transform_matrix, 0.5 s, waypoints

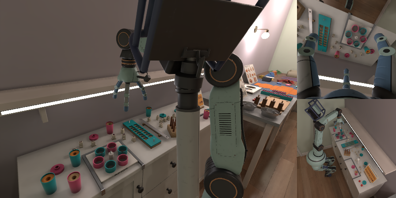R 345 202 313, 0 0 -100, 0 100 0, 142, tips 0 -82 147, 71 41 147, -71 41 147. Base. Camera -222 437 573, 80 -47 -38, -49 -87 5
matrix: -1.000 0.000 0.001 0.345 0.000 1.000 -0.002 0.202 -0.001 -0.002 -1.000 0.313; gripper: 0.142; thumb: 0.000 -0.082 0.147; index: 0.071 0.041 0.147; middle: -0.071 0.041 0.147
base: 0.000 0.000 0.000

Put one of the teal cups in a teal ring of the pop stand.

matrix: -1.000 0.000 0.001 0.345 0.000 1.000 0.000 0.202 -0.001 0.000 -1.000 0.313
base: 0.018 -0.037 0.185
